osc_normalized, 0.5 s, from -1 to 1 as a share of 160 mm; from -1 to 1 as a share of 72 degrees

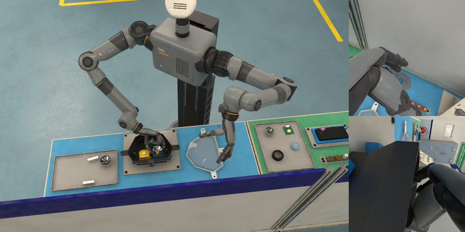R 418 66 928, 49 65 -58, -75 66 11, 34, tips 17 11 124, 26 78 125, 6 45 63, -14 42 56. L 452 371 1288, 56 -50 -66, -29 -87 41, 96, tips 17 13 122, 29 -106 123, 6 -107 125, -18 -107 121. Base. Camera 992 561 2322, -47 -31 -82, -53 85 -2

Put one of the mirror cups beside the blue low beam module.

[0.001, 0.002, -0.008, 0.000, 0.000, 0.000, 0.07, -0.010, -0.147, 0.012, 0.014, 0.151, 0.019, 0.000, 0.000, 0.021, -0.001, -0.004, 0.021, 0.000, 0.000, 0.000, 0.000, 0.000, 0.000, -1.00, 0.000, 0.000, 0.000, 0.000, 0.000, 0.000, 0.000, 0.000, 0.000, 0.000, 0.000, 0.000, 0.000, 0.000, 0.000]
